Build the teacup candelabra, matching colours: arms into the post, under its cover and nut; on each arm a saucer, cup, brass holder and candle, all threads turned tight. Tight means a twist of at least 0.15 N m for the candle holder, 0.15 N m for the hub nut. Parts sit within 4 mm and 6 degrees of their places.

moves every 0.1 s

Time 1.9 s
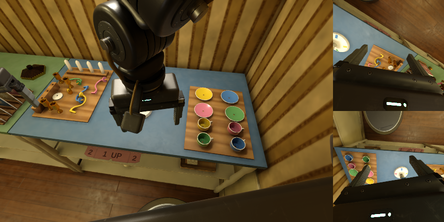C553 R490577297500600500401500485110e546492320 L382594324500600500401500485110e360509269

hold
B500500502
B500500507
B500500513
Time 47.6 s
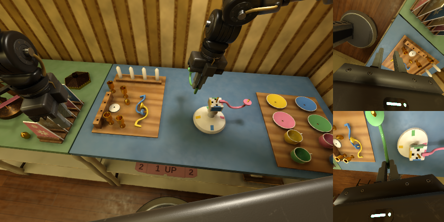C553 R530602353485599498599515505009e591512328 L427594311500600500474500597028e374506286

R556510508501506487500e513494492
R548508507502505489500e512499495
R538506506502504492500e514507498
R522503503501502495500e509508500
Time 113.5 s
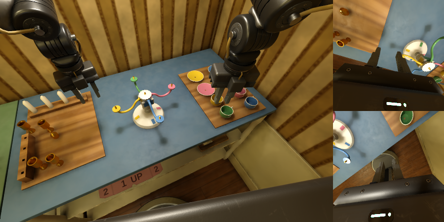C553 R543594329500600500600500501022e600501318 L428606342500600500583500556044e387515301

L449500484500487500500e464499473
L450500484499487500500
L448500484499487500500
L448502484500487500500
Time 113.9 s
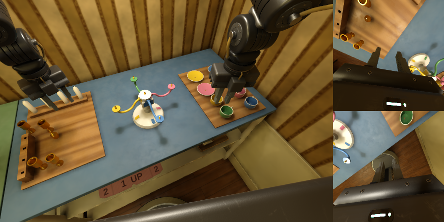C553 R543594329500600500600500501022e600501318 L406606335501600500571500571044e371516289

L448505484500486501500
L450511485500485501500
L454520486500484501500e477515477
L466532489500484500500e483518485
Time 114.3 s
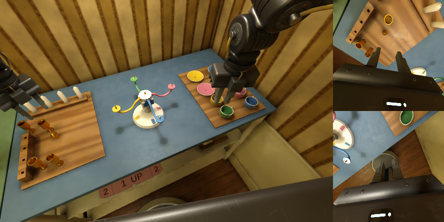C553 R543594329500600500600500501022e600501319 L385611329500600500553500585044e359521278

L480543494500485500500
L492546498500487500500
L498541500500489501500e496531506
L500527501501493501500e497525504
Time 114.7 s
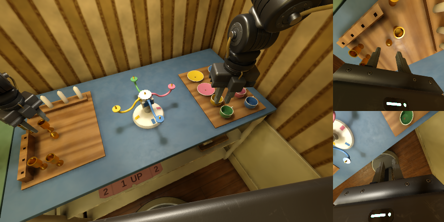C553 R543594329500600500600500501022e600501318 L379629327500600500536500593044e356532278

L500513500
hold
L501499499500500500500
hold
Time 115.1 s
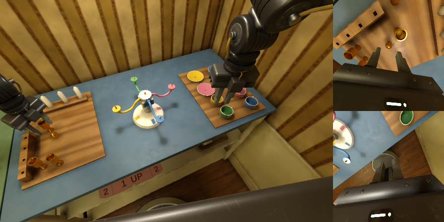C553 R543594329500600500600500501022e600501319 L379632328500600500533500594044e355536278

L501506501
L500516501
L500524501
L501526500
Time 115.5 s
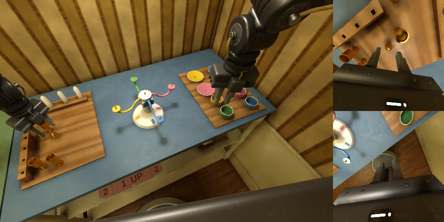C553 R543594329500600500600500501022e600501319 L379638328500600500533500594044e356539280

L501526500
L500525500
L500520500
L500514500
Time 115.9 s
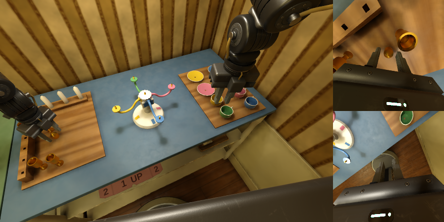C553 R543594329500600500600500501022e600501318 L379648328500600500533500594044e357545282

L500508500
hold
hold
L500499500500500500460
L500500500500500500460
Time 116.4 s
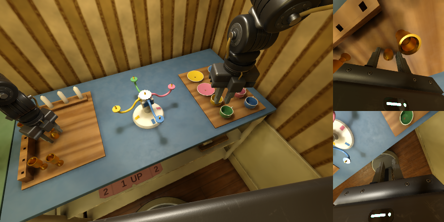C553 R543594329500600500600500501022e600501319 L379650328500600500533500594044e357547282

L500500500500500500460
hold
L500499500500500500472
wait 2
L500500499
hold
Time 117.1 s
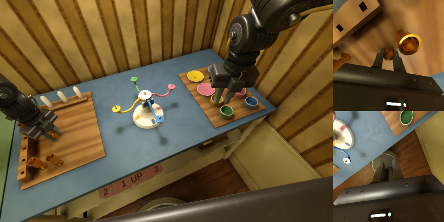C553 R543594329500600500600500501022e600501318 L379650328500600500533500594025e357547282

hold
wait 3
L501485500500499500500e499487498
L501469500500498500500
L501455500500492500500
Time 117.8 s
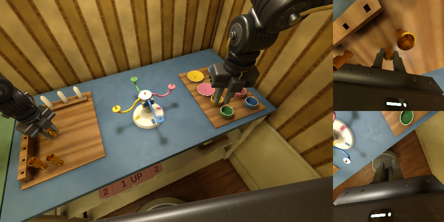C553 R543594329500600500600500501022e600501318 L380644328500600500532500595025e357542281

L502451500499484500500
L511451504499478499500
L522456507499476500500
L535466512500475500500e517480517
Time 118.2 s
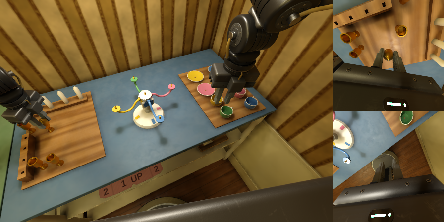C553 R543594329500600500600500501022e600501319 L384624329500600500504500600025e357533280

L544476515500475500500e524482525
L550483517500476500500e530482530
L551488517500478500500e533486531
L551492517500478499500e533493530
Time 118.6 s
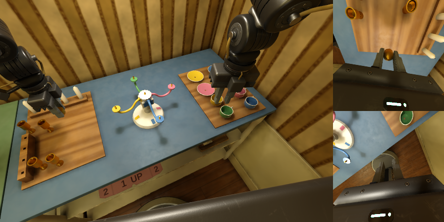C553 R543594329500600500600500501022e600501318 L404616336499600500469500595025e369525291

L551493517500479499500e534496529
L551492517500479499500e537496528
L551492517500479500500e542490526
L552492518500479500500e544490524
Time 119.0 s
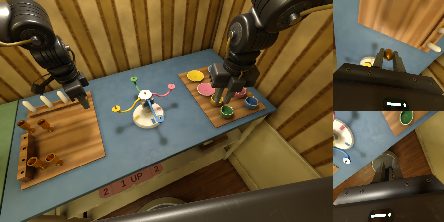C553 R543594329500600500600500501022e600501318 L426613343500600500442500581025e385522303

L552492517500479500500e543495522
L551492517500478499500e543498520
L550493517500479500500e547493517
L551493517500479500500e550494515
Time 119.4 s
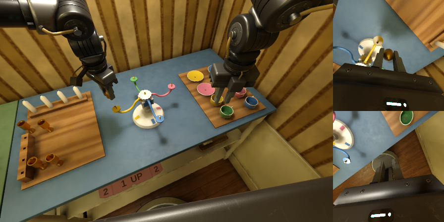C553 R543594329500600500600500501022e600501318 L447610350500600499419500559025e405520312

L552492517501479500500e550499513
L551492517501479500500e548503510
L549492517500480500500e552501507
L542494514500483500500e548498503
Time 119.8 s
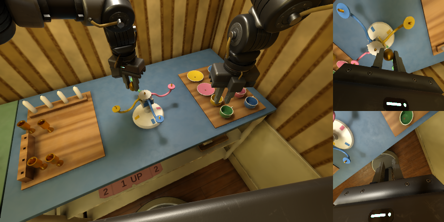C553 R543594329500600500600500501022e600501318 L469607357500600499405500532025e427520316

L533495511501487500500e538500501
L518497506500492499500e520501500
L505499502500497499500
hold
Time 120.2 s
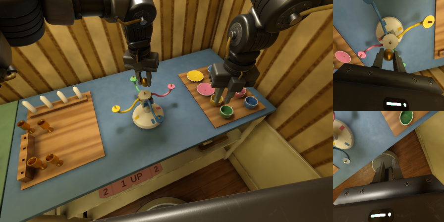C553 R543594329500600500600500501022e599501318 L478605361500600499402500519025e437520316

hold
L498505494500484500500
L498510488500470500500
L497511490500475500500
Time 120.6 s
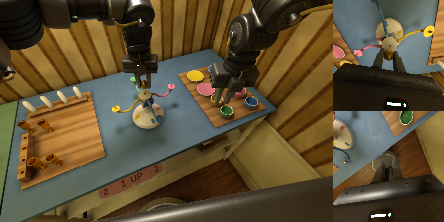C553 R543594329500600500600500501022e599501318 L478607358500600500400500497025e434522317

L498510495500487500500
L499508498500495500500
L500505499
L501504499
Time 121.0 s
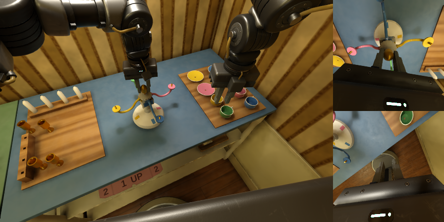C553 R543594329500600500600500501022e600501318 L477611357500600500401500485025e432525318

L500504500
L500503500
hold
hold
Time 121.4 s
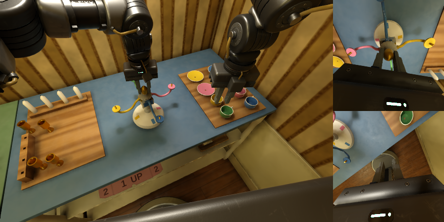C553 R543594329500600500600500501022e600501318 L478612357500600500401500485025e433526318

hold
L500501500
L500503500500504500500
L499503500500523500500
L499502500500544500500e503489497
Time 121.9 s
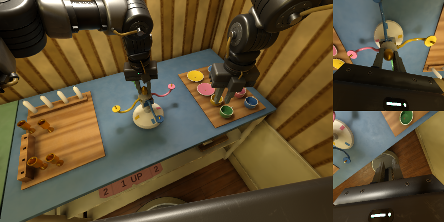C553 R543594329500600500600500501022e600501319 L478613357500600500400500498025e433526318

L499502500500555500500
L499502500500558500500
L498502500501558500500e505486496
L498502501501557500500
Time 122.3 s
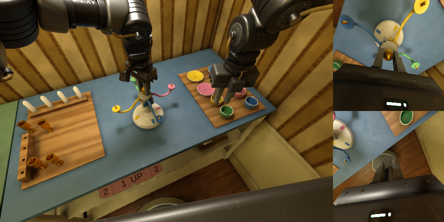C553 R543594329500600500600500501022e600501319 L477613357500600500430500571025e435520317

L498502501500558501500
L498502501500557501500
L498501501500558501500
L498501501501557500500e501497499
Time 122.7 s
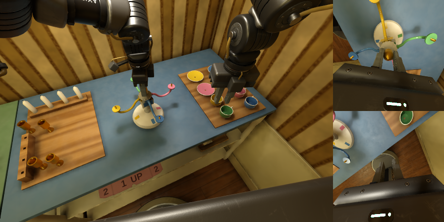C553 R543594329500600500600500501022e600501319 L477613357500600500507500600025e438515315

L499501501501557500500e498502501
L499501501501557500500e500502501
L499501501501558500500e500500500
L499501501501557500500e499502501
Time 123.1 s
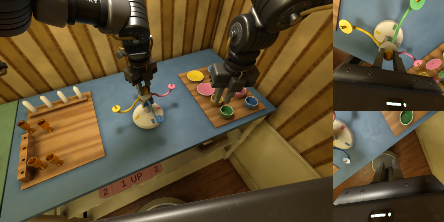C553 R543594329500600500600500501022e600501318 L477613357500600500578500563025e438515315

L499501501501557500500e499502501
L499501501501557500500e501501501
L499501501500557500500e500500500
L499501501500558500500e500502501
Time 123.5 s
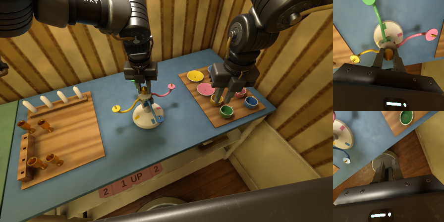C553 R543594329500600500600500501022e600501319 L477613357500600500599500484025e438516315

L499501501500557500500e499501500
L499501501500557500500e499500500
L499500501500557500500e499500500
L499500501500556500500e500499499
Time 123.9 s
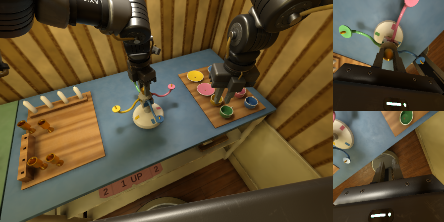C553 R543594329500600500600500501022e600501319 L478613357500600500554500416025e438516315

L499499501500556500500e501498499
L499498500500557500500e500497499
L499498500500557500500e499499500
L499497500500557500500e499498499
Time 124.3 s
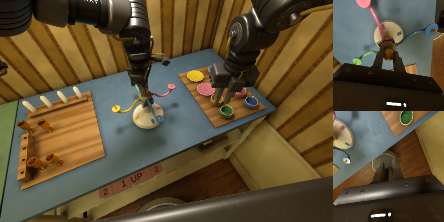C553 R543594329500600500600500501022e600501318 L478613357500600500474500403025e438515314

L499496500500557500500e501495498
L499495500500553500500e504491496
L499495500500533500500
hold
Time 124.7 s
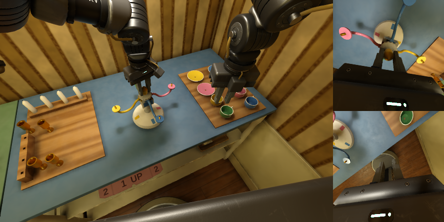C553 R543594329500600500600500501022e600501318 L478612357500600500418500443025e439513314

L499495500500502500500
hold
hold
L499495500500499500510
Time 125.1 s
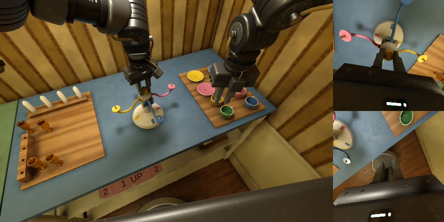C553 R543594329500600500600500501022e600501318 L478613356500600500417500445025e439513313

L499495500501499500509
hold
L500499499500500500500
L500501500499496500500
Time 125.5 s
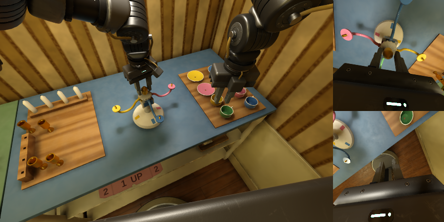C553 R543594329500600500600500501022e600501319 L477611357500600500417500444034e439513314

L500501501499478500500
L500500500500458500500
L500500499500447500500
L500500500500446500500
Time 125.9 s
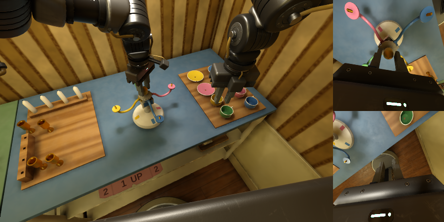C553 R543594329500600500600500501022e600501318 L478611357500600500464500407034e437516315

L500501500500445500500
L500501500500446500500
L500501500500445500500
L500500500500445500500
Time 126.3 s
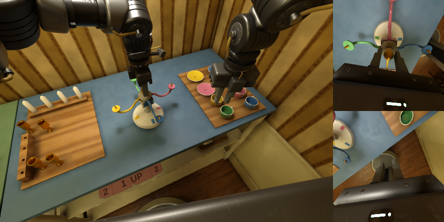C553 R543594329500600500600500501022e600501318 L477612357500600500543500410034e434522317

L500500500500446500500e497507502
L499500500500446500500e499503501
L500500500500445500500e500500500
L500500499500445500500e500500500
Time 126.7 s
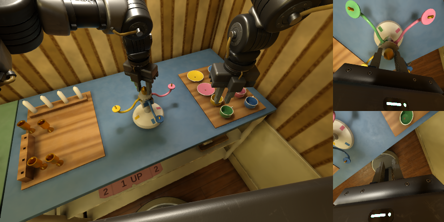C553 R543594329500600500600500501022e600501318 L477612357500600500595500467034e433524318

L500500499500446500500e500500500
L500501500500446500500e500500500
L500501500500445500500e500501500
L500500500500445500500e500500500
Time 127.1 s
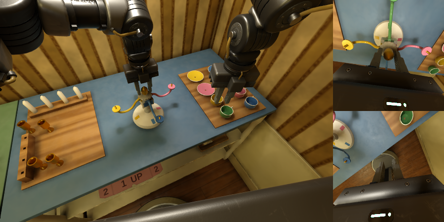C553 R543594329500600500600500501022e600501318 L477612357500600500589500545034e433524318

L500500500500445500500e500501500
L499500500500445500500e500500500
L500501500500445500500e500500500
L500500500500445500500e500500500
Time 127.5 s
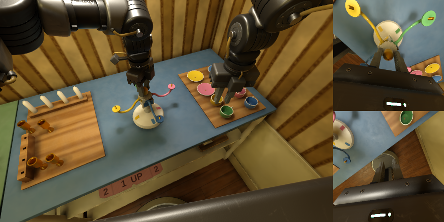C553 R543594329500600500600500501022e600501318 L477613357500600500530500595034e433525318

L500500500500446500500e500500500
L500500500500445500500e499501500
L500500500500445500500e500501500
L499501500500445499500e499500500
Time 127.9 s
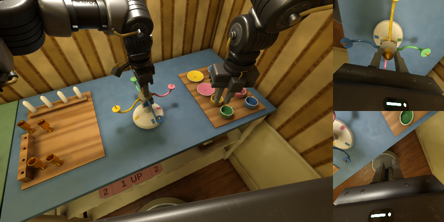C553 R543594329500600500600500501022e600501318 L477613357500600500452500588034e433525318

L499500500500446499500e499499500
L500500500500445500500e501500500
L500500499500445500500
L500500499500450500466e498508502
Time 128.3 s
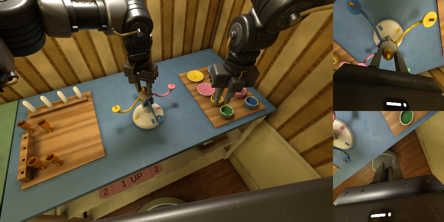C553 R543594329500600500600500501022e600501318 L477613357500600500404500526034e433526318

L500500500500468499500
hold
L500500500500498500500
hold
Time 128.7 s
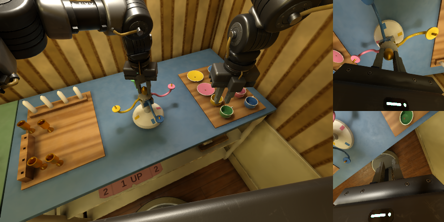C553 R543594329500600500600500501022e600501318 L477613357500600500400500507025e432527318

hold
L499500500500504500500
L499500500500523500500
L499500500500545501500
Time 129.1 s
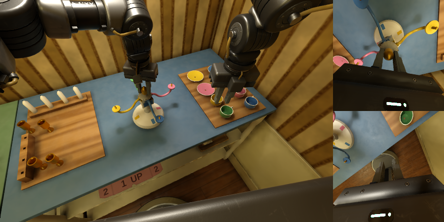C553 R543594329500600500600500501022e600501318 L477613357500600500404500529025e432527318

L499500500500556501500e506485496
L499500500500558500500
L499500500500557501500
L498500500500557501500
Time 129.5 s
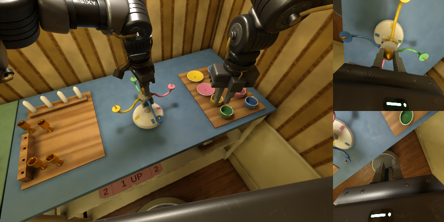C553 R543594329500600500600500501022e599501319 L478613357500600500457500590025e434521317

L498500500501557500500e508484495
L498500500501557500500
L498500501501557501500e505492497
L498500501501557501500
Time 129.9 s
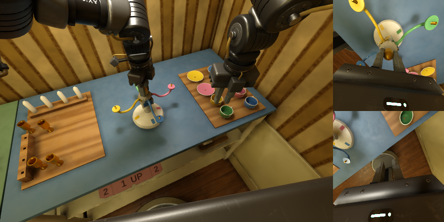C553 R543594329500600500600500501022e599501319 L477613357500600499538500592025e437516315

L498500501501556500500e502497499
L498500501501558500500e499500500
L498500501501557500500e498500500
L499500501501557500500e499500500
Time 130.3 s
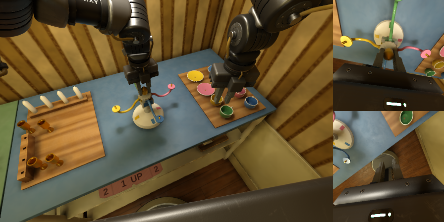C553 R543594329500600500600500501022e599501318 L477613357500600499594500534025e438516315

L499500501501556500500e499500500
L499500501501557500500e498500500
L499500501500557500500e498501500
L499500501500557500500e499500500
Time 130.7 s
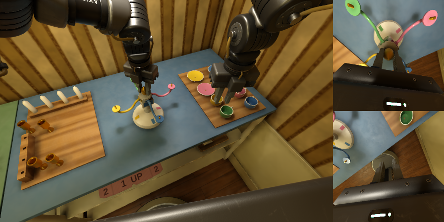C553 R543594329500600500600500501022e600501318 L477613357500600500588500453025e438516315

L499500501500556500500e500499500
L499500501500557500500e499500500
L499500501500557500500e499501500
L499500501500557500500e500500500
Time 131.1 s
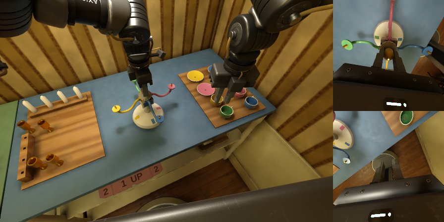C553 R543594329500600500600500501022e600501318 L477613357500600500525500403025e437516315

L500500501500557500500e500500500
L500500501500557500500e499501500
L500500500500557500500
L500500500500557500500
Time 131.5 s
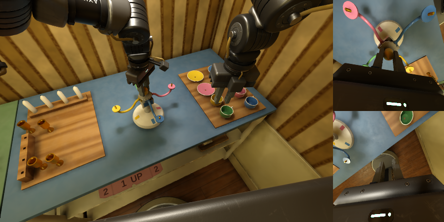C553 R543594329500600500600500501022e600501318 L477613357500600500445500416025e438515314

L500500500500558500500
L499500500500553500500
L499500500500533500500
L499500500500513500500
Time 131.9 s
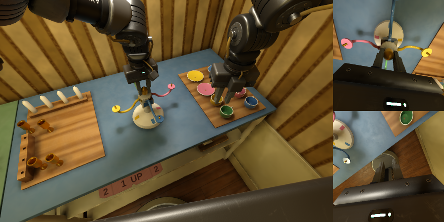C553 R543594329500600500600500501022e599501318 L477613357500600500407500463025e441511313

hold
hold
L499500500500500500510
L499500500500500500509
hold
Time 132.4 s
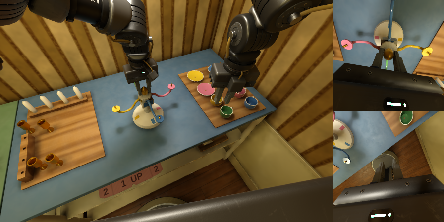C553 R543594329500600500600500501022e600501318 L477613357500600500407500464035e441511312

hold
L500500500500496500500
L501500500500477500500
L501500500500456500500
